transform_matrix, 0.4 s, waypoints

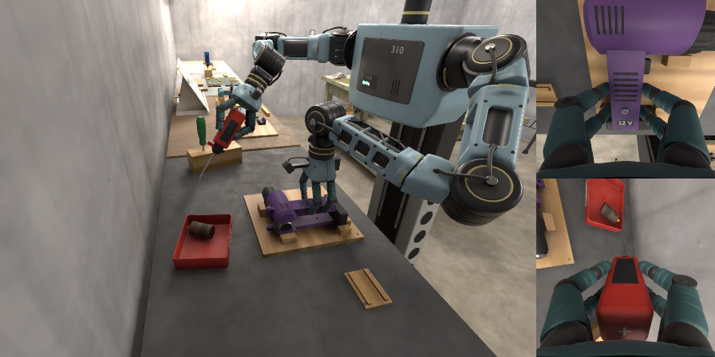R 512 -139 221, 63 14 -76, 77 -24 59, 33, tips 19 -25 130, 19 24 130, -19 24 130, -19 -27 130. L 366 97 85, 1 0 -100, -18 -98 0, 33, tips 19 25 130, 19 -25 131, -19 -25 131, -19 25 131. Base. Camera 727 577 489, -37 -79 -49, -91 42 1
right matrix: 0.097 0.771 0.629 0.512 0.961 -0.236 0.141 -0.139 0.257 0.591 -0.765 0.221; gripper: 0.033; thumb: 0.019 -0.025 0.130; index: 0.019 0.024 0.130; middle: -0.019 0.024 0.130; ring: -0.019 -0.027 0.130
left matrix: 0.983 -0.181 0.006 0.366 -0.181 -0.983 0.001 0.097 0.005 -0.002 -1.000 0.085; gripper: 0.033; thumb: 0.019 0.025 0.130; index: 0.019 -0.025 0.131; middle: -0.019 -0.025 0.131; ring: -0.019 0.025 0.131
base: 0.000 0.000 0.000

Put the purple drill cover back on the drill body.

right matrix: 0.098 0.773 0.627 0.512 0.963 -0.232 0.136 -0.138 0.250 0.590 -0.767 0.222; gripper: 0.019; thumb: 0.019 0.002 0.118; index: 0.019 -0.015 0.109; middle: -0.019 -0.015 0.109; ring: -0.019 0.013 0.110
left matrix: 0.985 -0.173 0.004 0.363 -0.173 -0.985 0.000 0.096 0.004 -0.001 -1.000 0.074; gripper: 0.018; thumb: 0.019 0.000 0.120; index: 0.019 0.015 0.109; middle: -0.019 0.016 0.109; ring: -0.019 -0.016 0.109
base: 0.001 0.000 -0.001
